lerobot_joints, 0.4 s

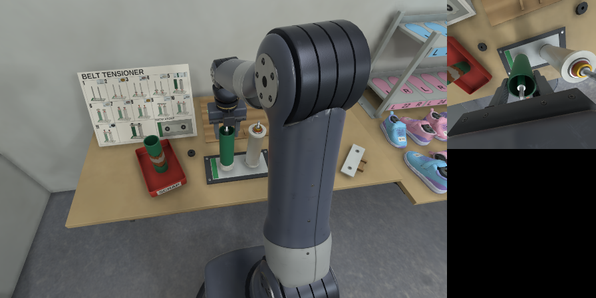R joints -8 30 85 -1 65 8, 503 63 199, -1 -1 -100, 1 -100 1, 52. Torso joints 469. Base. Head -8 51. Camera 17 143 729, 62 -9 -78, -14 -99 0
{"j1.pos": -8.3, "j2.pos": 30.3, "j3.pos": 85.2, "j4.pos": -0.5, "j5.pos": 64.9, "j6.pos": 7.9, "grip.pos": 47, "t1.pos": 469.2, "forward.pos": 0.0, "left.pos": 0.0, "turn_left.pos": 0.0, "pan.pos": -8.0, "tilt.pos": 51.0}

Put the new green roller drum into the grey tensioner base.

{"j1.pos": -8.6, "j2.pos": 30.6, "j3.pos": 85.3, "j4.pos": -0.5, "j5.pos": 64.4, "j6.pos": 8.1, "grip.pos": 37, "t1.pos": 469.3, "forward.pos": 0.0, "left.pos": 0.1, "turn_left.pos": 0.0, "pan.pos": -8.1, "tilt.pos": 50.9}
